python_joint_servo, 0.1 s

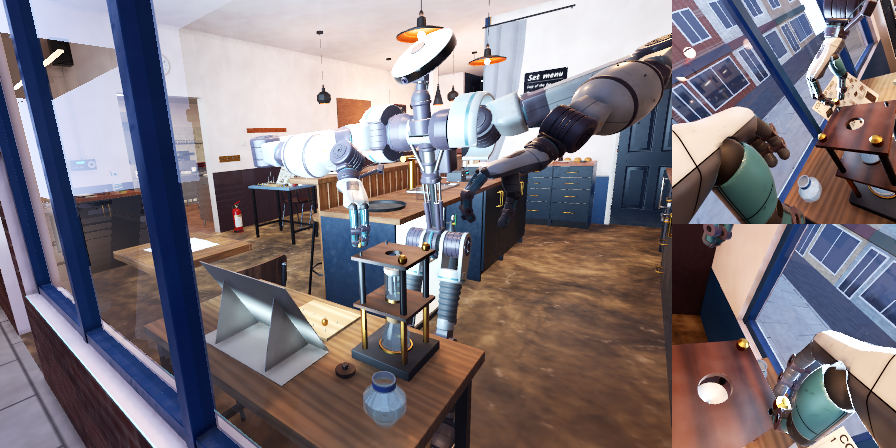R joints 95 35 -94 122 50 -62 57, 564 81 1080, 4 3 -100, 77 64 5, 12, tips 22 43 152, 33 77 154, 8 75 154. L joints 34 109 -39 128 129 -21 -40, 487 392 1156, 19 -17 -97, -74 63 -26, 68, tips 21 -14 153, 34 -102 155, 9 -102 154. Torso joints 553. Base. Camera 1310 658 1338, -73 -65 -22, -65 76 -6
right.servo_j([1.663, 0.604, -1.636, 2.135, 0.876, -1.084, 1.002])
right.gripper.move(0.012)
right.move_thumb(0.022, 0.043, 0.152)
right.move_index(0.033, 0.077, 0.154)
right.move_middle(0.008, 0.075, 0.154)
left.servo_j([0.591, 1.903, -0.681, 2.228, 2.256, -0.358, -0.706])
left.gripper.move(0.068)
left.move_thumb(0.021, -0.014, 0.153)
left.move_index(0.034, -0.102, 0.155)
left.move_middle(0.009, -0.102, 0.154)
torso.move(0.553)
base.move(0.000, 0.000, 0.000)

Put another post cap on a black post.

right.servo_j([1.657, 0.607, -1.636, 2.136, 0.868, -1.078, 1.005])
right.gripper.move(0.000)
right.move_thumb(0.024, 0.061, 0.146)
right.move_index(0.032, 0.067, 0.151)
right.move_middle(0.008, 0.066, 0.150)
left.servo_j([0.589, 1.902, -0.680, 2.227, 2.255, -0.359, -0.705])
